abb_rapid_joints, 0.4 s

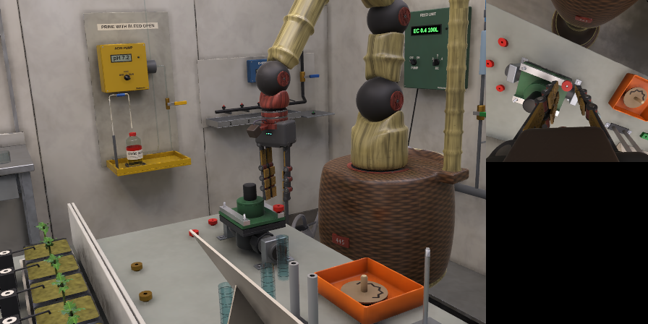R joints 3 -9 35 118 0 36 163, 410 -18 161, -1 0 -100, -24 97 0, 37. Torso joints 269. Camera 1183 867 513, -59 -78 -23, -79 61 -5
MoveAbsJ [2.8,-8.6,35.4,117.7,0.0,35.7,163.3], vmax, fine, tool0;
g_MoveTo 37.3;
Set_torso [269.4];

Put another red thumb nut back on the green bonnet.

MoveAbsJ [10.7,-8.1,30.7,113.3,0.1,44.5,127.4], vmax, fine, tool0;
g_MoveTo 44.4;
